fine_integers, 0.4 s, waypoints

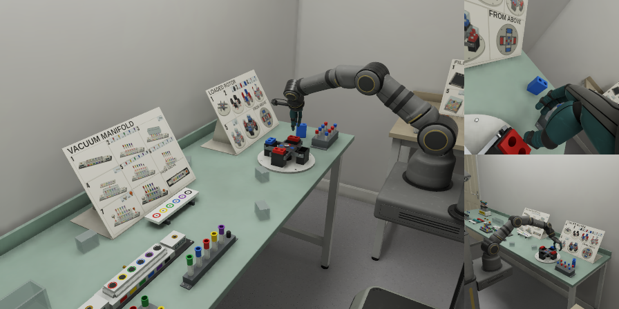R 599 -171 917, 2 -1 -100, 10 -99 1, 38, tips 12 14 105, 20 65 106, 6 64 105. Base. Camera 5 1267 1523, 48 -76 -43, -85 -53 -1
59892,-17093,91662,31296,1642,293,3807,1225,1384,10457,2030,6454,10552,582,6450,10514,0,0,0

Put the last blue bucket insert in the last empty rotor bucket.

59878,-16874,91697,31278,1597,255,3809,1239,1357,10458,2024,6505,10547,578,6457,10509,7,-844,0
